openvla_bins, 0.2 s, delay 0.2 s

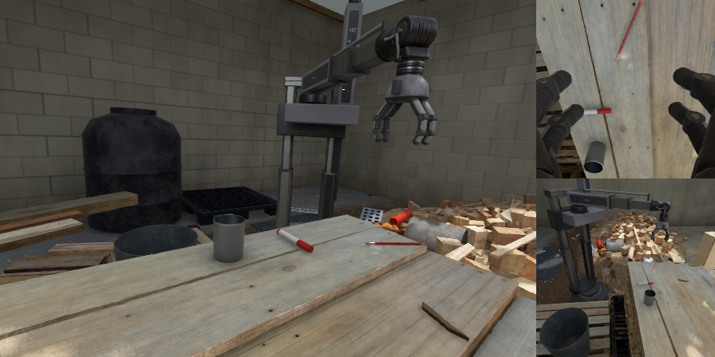R 337 -103 684, -4 98 18, 52 18 -84, 91, tips 18 -56 147, 18 51 147, -18 51 147, -18 -51 147. Camera 974, 5 -98 -18

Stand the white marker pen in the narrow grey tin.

90 127 121 124 189 139 123 128 133 126 128 120 120 128 120 120 128 135 120
